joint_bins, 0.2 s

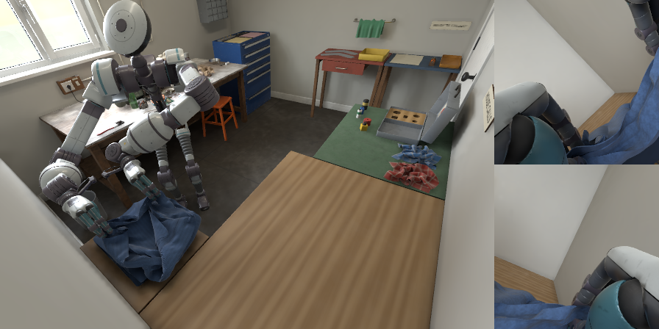R joints 71 38 -32 91 66 -31 -6, 927 -165 144, 49 45 -75, 69 34 65, 0, tips 22 53 150, 28 73 155, 6 70 153. L joints 125 11 -114 101 29 -111 113, 801 -12 136, 46 43 -78, -73 -32 -61, 3, tips 23 -50 150, 28 -74 154, 5 -73 154. Torso joints 395. Base. Camera 1538 239 797, -76 15 -63, 26 96 -8

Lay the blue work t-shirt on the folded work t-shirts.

121 132 129 130 140 137 117 0 128 128 128 128 128 128 128 128 128 126 122 123 128 127 123 133 0 128 128 128 128 128 128 128 128 128 129 128 128 128
